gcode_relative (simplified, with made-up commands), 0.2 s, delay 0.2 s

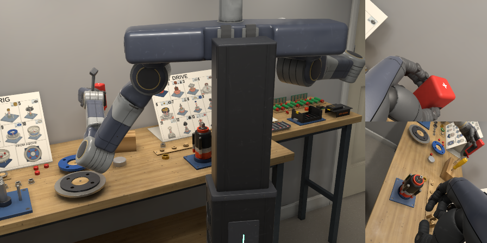R 477 -189 305, -1 -1 -100, -9 100 -1, 7, tips 18 31 106, 18 63 108, 6 44 74, -10 40 66, -21 39 59. L 614 429 265, 87 -43 -26, -44 -90 0, 35, tips 16 -21 124, 23 -71 125, 8 -71 125, -11 -43 56, -22 -42 51. Base. Camera -1024 219 743, 93 -8 -36, -9 -100 -2

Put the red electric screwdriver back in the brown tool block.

T1 G91 G1 X0.0 Y0.0 Z0.0 A0.0 B0.0 C0.0 S7.0
T2 G91 G1 X0.0 Y0.1 Z-8.8 A0.0 B0.0 C0.0 S20.3
